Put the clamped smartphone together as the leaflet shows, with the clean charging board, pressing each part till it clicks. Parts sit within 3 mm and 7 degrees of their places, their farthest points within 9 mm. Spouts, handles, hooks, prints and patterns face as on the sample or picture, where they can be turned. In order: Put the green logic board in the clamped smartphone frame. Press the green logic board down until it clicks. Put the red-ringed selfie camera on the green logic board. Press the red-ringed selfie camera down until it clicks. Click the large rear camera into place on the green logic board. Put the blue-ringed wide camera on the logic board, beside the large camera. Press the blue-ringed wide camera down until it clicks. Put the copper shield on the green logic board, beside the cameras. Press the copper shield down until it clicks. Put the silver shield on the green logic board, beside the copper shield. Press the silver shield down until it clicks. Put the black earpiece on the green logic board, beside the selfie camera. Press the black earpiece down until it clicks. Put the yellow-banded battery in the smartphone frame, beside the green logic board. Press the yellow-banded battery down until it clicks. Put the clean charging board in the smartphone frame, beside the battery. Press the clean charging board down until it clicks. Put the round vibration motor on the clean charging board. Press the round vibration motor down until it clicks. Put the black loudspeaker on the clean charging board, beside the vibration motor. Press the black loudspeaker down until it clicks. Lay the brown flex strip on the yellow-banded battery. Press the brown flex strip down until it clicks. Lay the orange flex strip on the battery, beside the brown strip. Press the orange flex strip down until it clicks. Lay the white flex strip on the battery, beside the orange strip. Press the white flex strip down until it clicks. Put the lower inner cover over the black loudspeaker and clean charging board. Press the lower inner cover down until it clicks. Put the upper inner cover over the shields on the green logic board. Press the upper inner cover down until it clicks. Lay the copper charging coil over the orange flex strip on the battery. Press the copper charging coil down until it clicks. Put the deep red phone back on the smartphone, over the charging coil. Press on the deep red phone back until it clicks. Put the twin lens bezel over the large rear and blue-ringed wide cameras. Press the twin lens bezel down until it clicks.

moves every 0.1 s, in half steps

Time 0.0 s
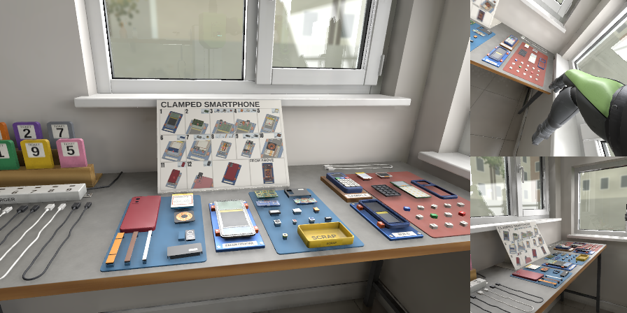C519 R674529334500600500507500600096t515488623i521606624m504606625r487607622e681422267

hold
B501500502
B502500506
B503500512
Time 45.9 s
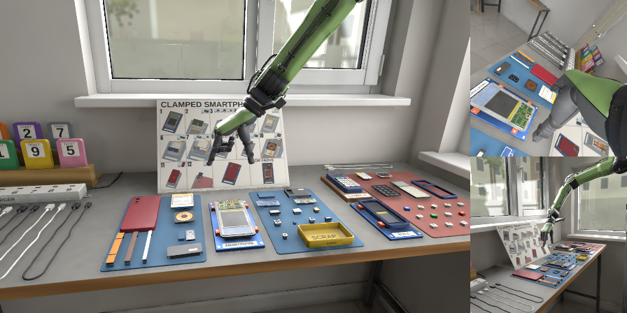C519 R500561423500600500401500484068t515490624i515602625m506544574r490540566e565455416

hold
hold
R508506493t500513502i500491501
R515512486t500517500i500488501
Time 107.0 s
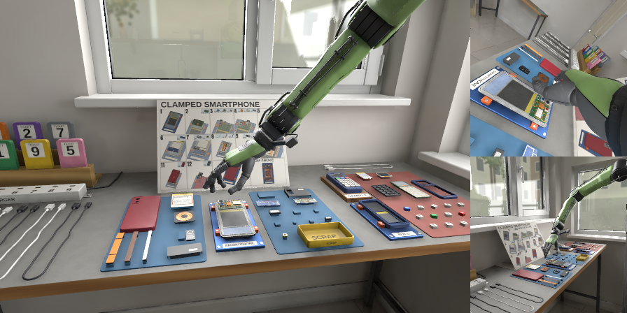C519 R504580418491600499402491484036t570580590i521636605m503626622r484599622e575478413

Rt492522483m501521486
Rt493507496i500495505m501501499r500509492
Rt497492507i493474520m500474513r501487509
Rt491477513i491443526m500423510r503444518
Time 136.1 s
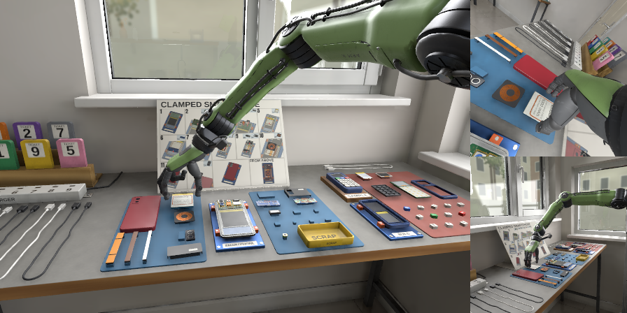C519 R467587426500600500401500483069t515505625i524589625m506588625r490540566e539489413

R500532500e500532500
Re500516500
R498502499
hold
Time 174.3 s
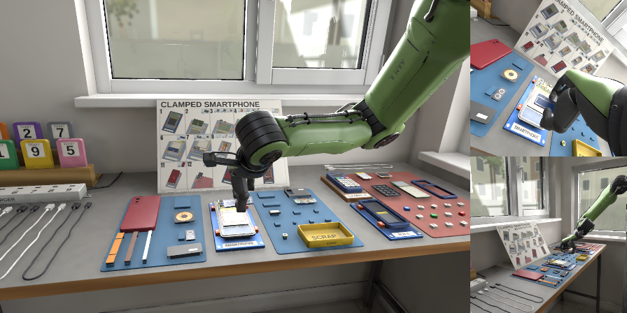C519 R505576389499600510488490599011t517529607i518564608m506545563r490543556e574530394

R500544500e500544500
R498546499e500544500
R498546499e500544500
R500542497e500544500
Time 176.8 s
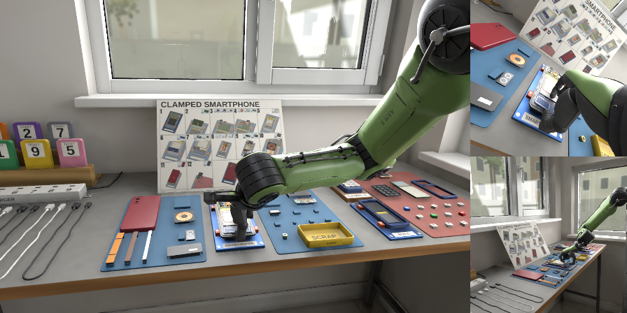C519 R505591389499599510488490599018t517524607i517569608m506545563r490543556e574547394

R500472500e500470500
R500458500i500499500m500499504r500499503e500458500
R500456500m500498507r500499505e502454501
R500464500m500498507r500499505e502462501
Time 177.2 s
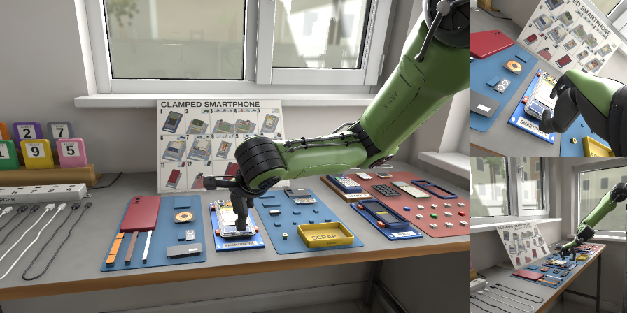C519 R505585389499599510488490599018t517524607i517570608m506544565r490542558e574539394

R500482500m500500506r500499505e502480501
Rm500501504r500499505
R500500500m500501503r500499504
hold
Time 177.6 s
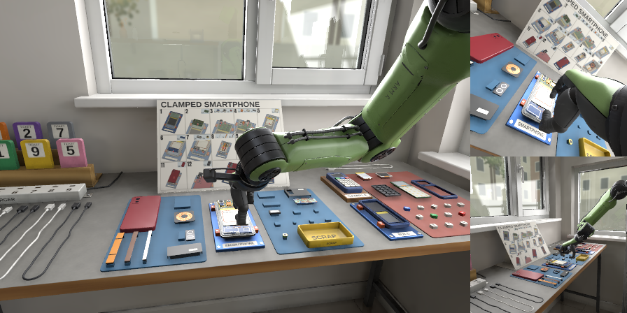C519 R505581389499599510488490599017t517524607i517569608m506544573r490541565e574536394

hold
R500496500
R500486500e500486500
R500470500e500470500
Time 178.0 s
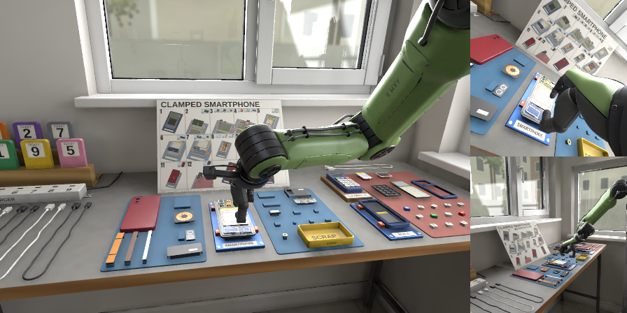C519 R505579389499599510488490599017t517524607i517569608m506544574r490540566e574535394

R500456500e500458500
R500450500e499454502
R500452500e500454503
R502462501e503458500
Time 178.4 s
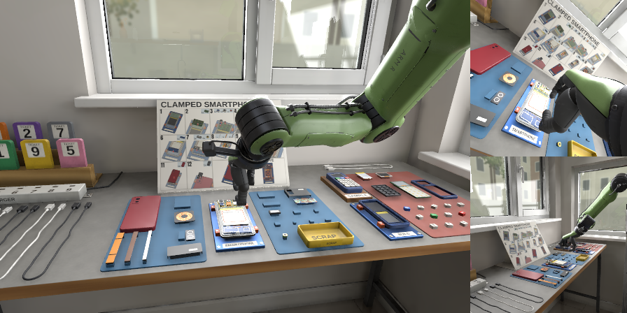C519 R505569388499599510488490599017t517524607i517569608m506544574r490540566e573526394

R502480501e503474500
hold
hold
hold
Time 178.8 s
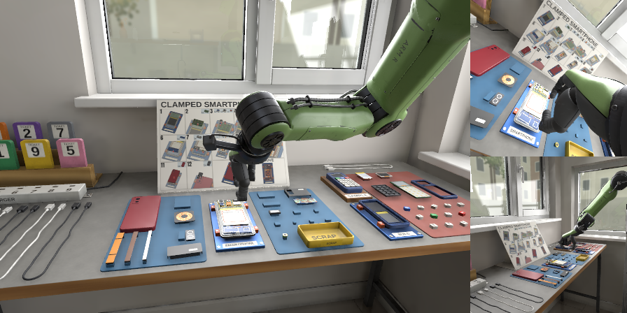C519 R505568389499599510488490599017t517524607i517569608m506544574r490540566e574522394

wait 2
Rt505503501i500504502m500500502
Rt527517502i500519509m499501518r500499509
Rt544535494i502545506m497533547r498511537
Rt542551480i504559492m497586540r494555553
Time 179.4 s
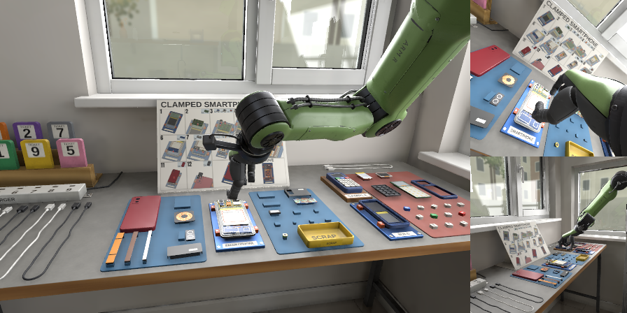C519 R505567389499599510488490599015t535534610i516583616m506543587r490539572e574522394

Rt519557469i508546485m499603506r493597525
Rt494546472i508523486m501573479r494591491
Rt488526482i506509492m501521488r499541484
Rt495508493i501500501m501501499r500509493
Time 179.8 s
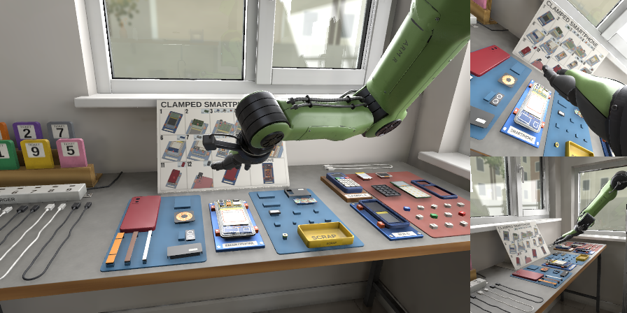C519 R505567389499599510488490599029t561600576i526639601m504649606r482639604e574522394

Rt498493506i493475519m500478514r501490507
Rt493478513i491442528m500427511r502448515
Rt481464513i493421518m501407481r506410491
Rt469457501i498437504m502428455r506420457
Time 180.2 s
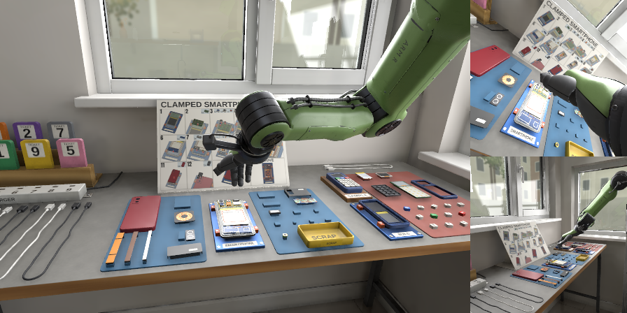C519 R505567389499599510488490599000t551581588i516584629m504573618r489581618e574522394

Rt471464494r500459451
Rt481478493i501488497m501494483r500492472
Rt492493496m500498493r501499493
Rt496497498i500497499m500499495r501500495
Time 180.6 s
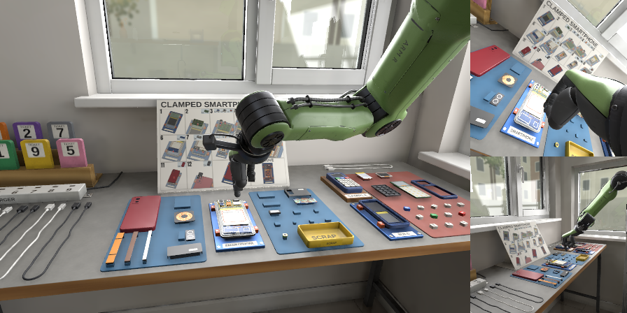C519 R505567389499599510488490599000t523546582i517550625m506544579r489540570e574522394

R496502502502496501500i500497499m500500496
R490506507502488501500t499498499
R485512514502478501500i500499500
R480516517503470500500
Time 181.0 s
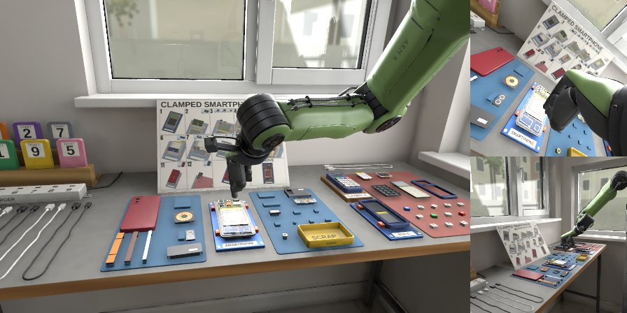C519 R503569390498599511479489597000t521544580i517547624m506544574r490540566e575520396

R479516519503468500500i500501500
R478516516503468500500
R480516513503466500500
R482516511503466500500
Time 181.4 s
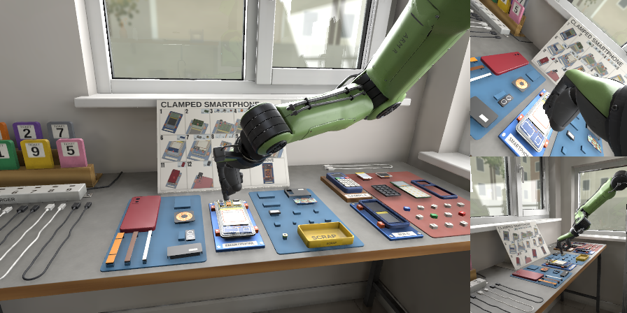C519 R498572394496599512456488589000t521544580i518545624m506544574r490540566e576514402

R484516508501466498500i500502501
R485516506501466498500
R488514506501466498500
R489514504501468498500
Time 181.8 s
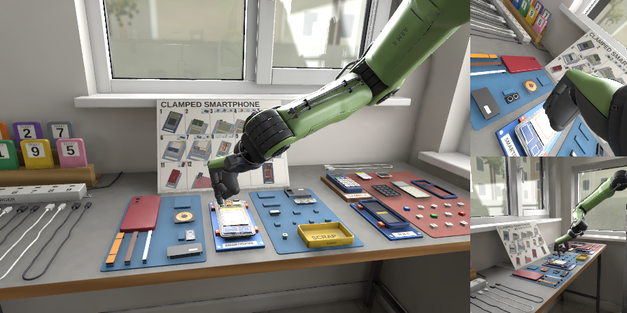C519 R495575396495599512437488577000t521544580i518547624m506544574r490540566e576507406

R492514501500468497500
R493514500500466497500
R494512498500466497500
R497512498500466497500
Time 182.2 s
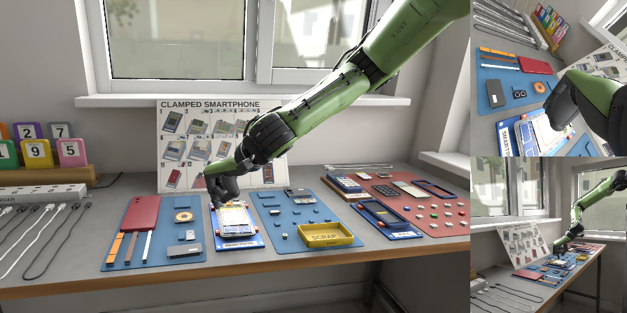C519 R493579396494599510418489556000t521544580i518547624m506544574r490540566e575500410

R499512494500466497500
R500512493498468496500
R503512492498468496500
R503510492498466496500
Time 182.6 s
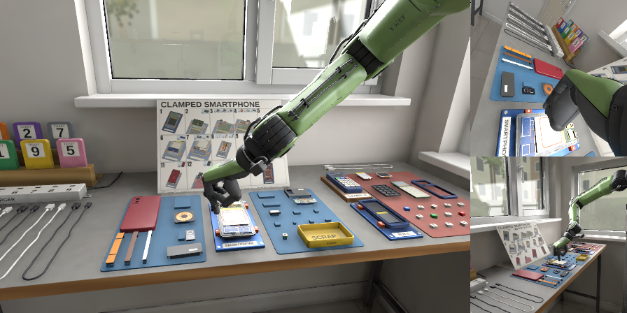C519 R493582394495600508406492534000t521544580i518547624m506544574r490540566e573494412

R506510492498466496500
R508510489496468495500
R511510488496468495500
R514508488496466495500
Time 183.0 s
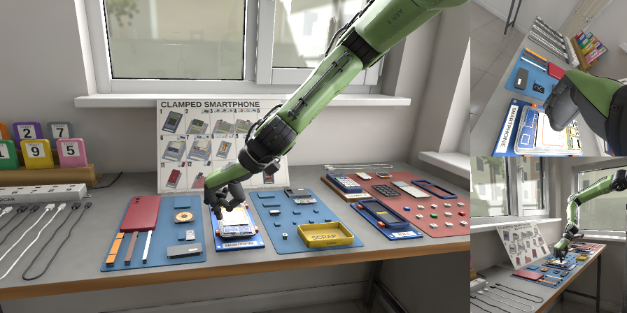C519 R495584393496600505401495513000t521544580i518547624m506544574r490540566e571489414

R514506488496468495500
R514506488496472495500
R512504491495478496500
R509502494495484496500
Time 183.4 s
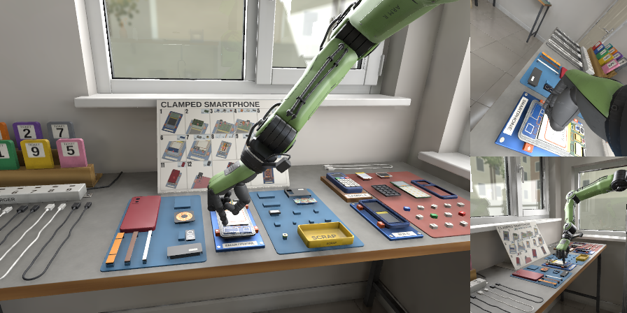C519 R498585390499600502400499490000t521544580i518547624m506544574r490540566e567484416

R508500496497490498500
hold
hold
hold
R500502500
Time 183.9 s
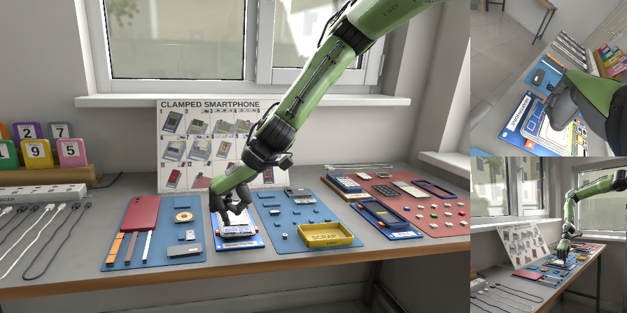C519 R499585389500600500401500484000t521544580i518547624m506544574r490540566e566482416

R500508500e504512498
R500514500e503514500
hold
hold
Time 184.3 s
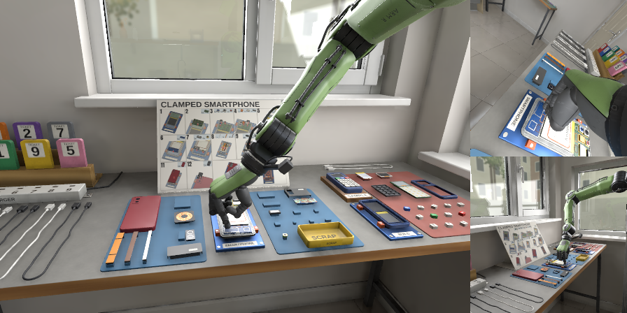C519 R499587389500600500401500484000t521544580i518546624m506544574r490540566e566484416

Ri499502501
hold
Ri499503501
hold
R501502498i499503501
R501502498502498501500i499503501
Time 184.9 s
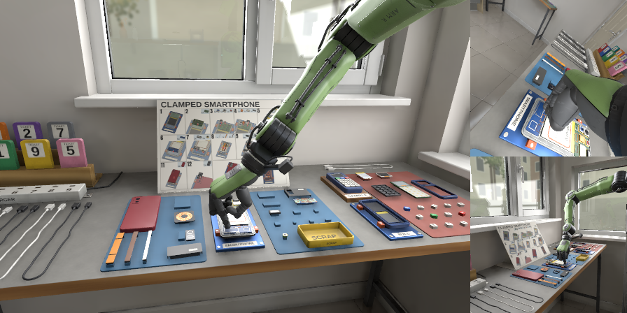C519 R499587389500600500401500484000t521544580i517547624m506544574r490540566e567484416

R501502498
R502502497i499504501
R501502496
R501502496499500502500
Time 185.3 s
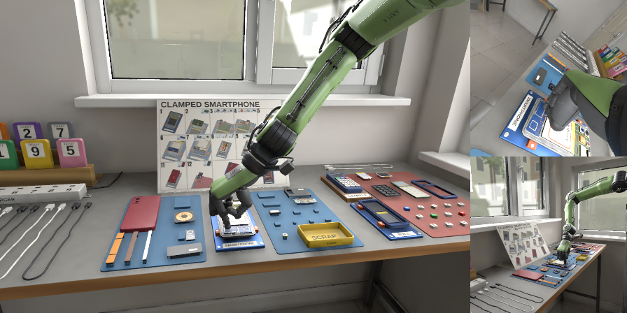C519 R499587389499600501401499484000t521544580i517546624m506544574r490540566e567485416

R501502496i499505502
R502502497
hold
Ri499504501
Ri499505502
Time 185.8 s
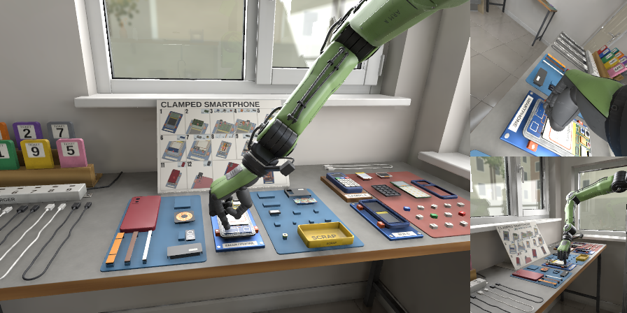C519 R499587388498600500401499483000t521544580i517547624m506544574r490540566e568486416

hold
hold
R502502497
hold
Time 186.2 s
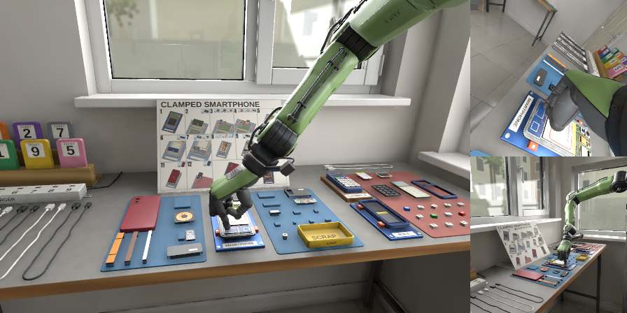C519 R499587388498600500401499483000t521544580i517547624m506544574r490540566e568486416

R502502497
R504502495
R502502494
Ri499505501
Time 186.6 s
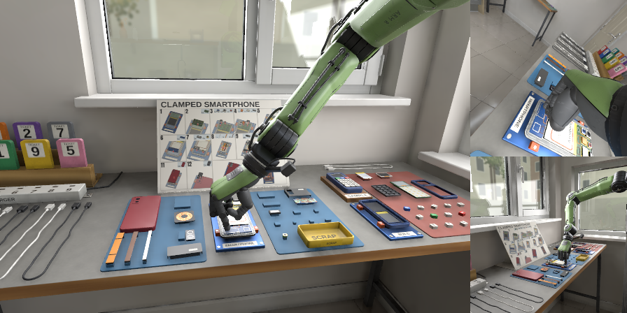C519 R499587387498600500401498483000t521544580i517548625m506544574r490540566e569486416

R502502497
hold
Ri499506502
hold
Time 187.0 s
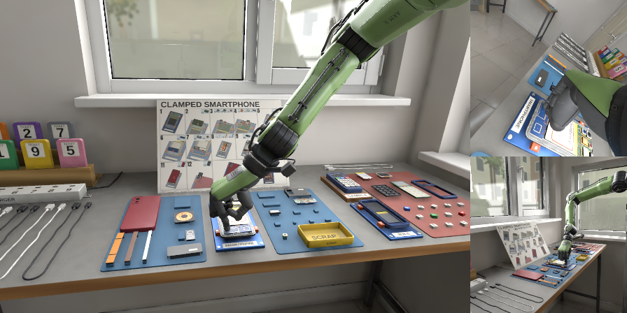C519 R499587387498600500401498483000t521544580i517548625m506544574r490540566e569486416

Ri499505501
R504502501
R508502503501500496500i499503501
R512502507502500491500i499504501
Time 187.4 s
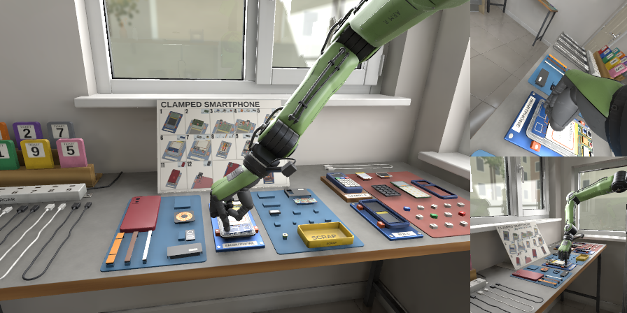C519 R500587387499600500401499483000t521544580i517550625m506544574r490540566e568486416

R516502509503502490500i499502501
R517502510506502489500i500499500
R519504511508500489500i500498499
R517504510507500490500i501494498
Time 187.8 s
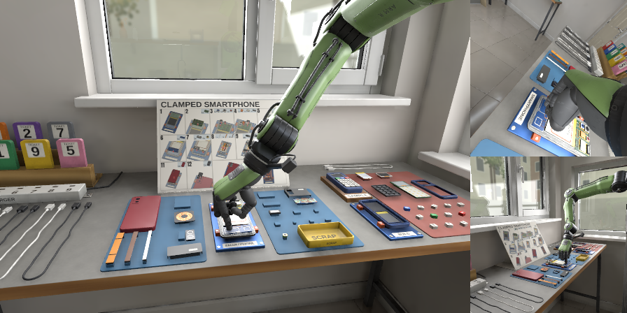C519 R502587388505600503401506484000t521544580i516555627m506544574r490540566e562480417

R516504509506500492500i500496499
R512502507505500494500i500497499
hold
Ri500497499
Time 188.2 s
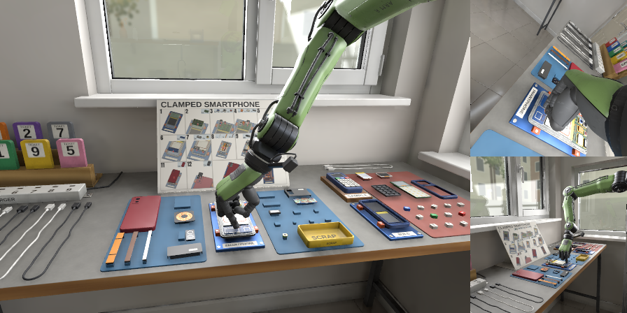C519 R505587389510599506402511484000t521544580i517549625m506544574r490540566e559478417

hold
Ri500497499
R503506502i500498499
R503510502
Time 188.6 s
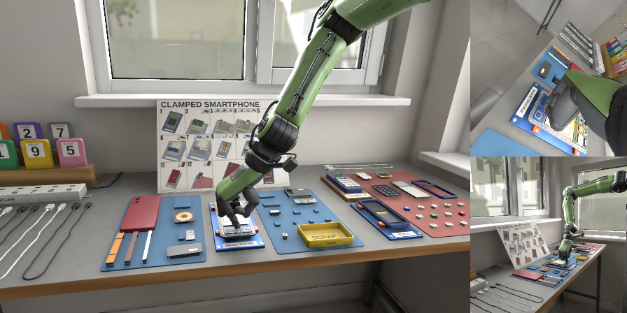C519 R505587389510599506402511484000t521544580i517547624m506544574r490540566e559478417

R504510501i500499500
Ri500499500
hold
Ri499502501
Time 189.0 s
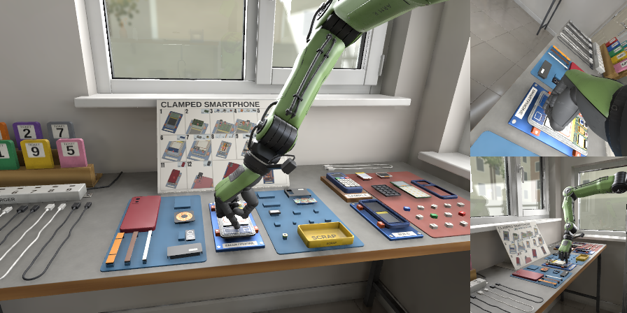C519 R504588389510599507402511484000t521544580i518544623m506544574r490540566e559478417

Ri499503501
hold
R508502503
R508490503i499503501e507488500
R506474502i499504501e507472500
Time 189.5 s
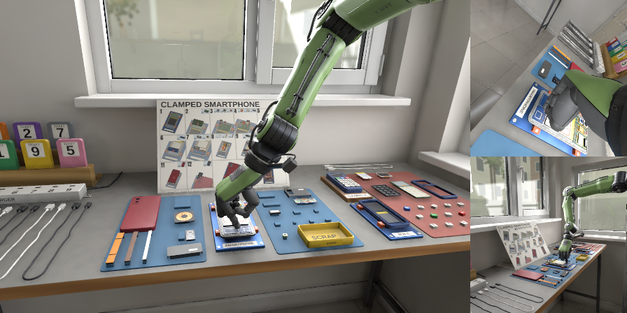C519 R505587389510599506402511484000t521544580i517547624m506544574r490540566e559477417

R503462500i500502501e504464501
R501468498i500501500e503470500
hold
R500498500
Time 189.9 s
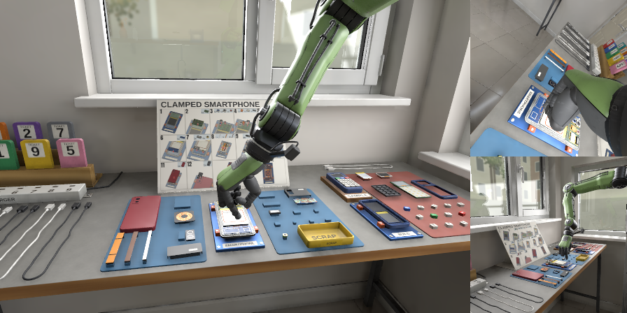C519 R505581389510599506402511484000t521544580i517548624m506544574r490540566e560472417

hold
hold
hold
hold
